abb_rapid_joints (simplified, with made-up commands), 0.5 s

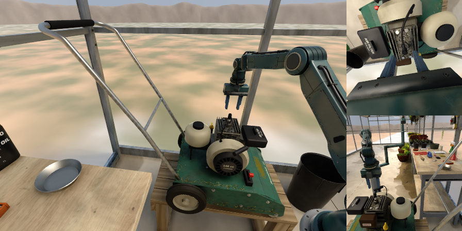R joints 25 48 62 0 70 17, 539 -255 984, 0 0 -100, 68 74 0, 46. Camera 93 447 1390, 70 -50 -51, -59 -81 0
MoveAbsJ [25.3,48.1,62.2,0.1,69.8,17.0], v10, fine, tool0;
g_MoveTo 46.2;

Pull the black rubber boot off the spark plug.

MoveAbsJ [25.5,48.9,62.8,0.0,68.2,19.1], v20, fine, tool0;
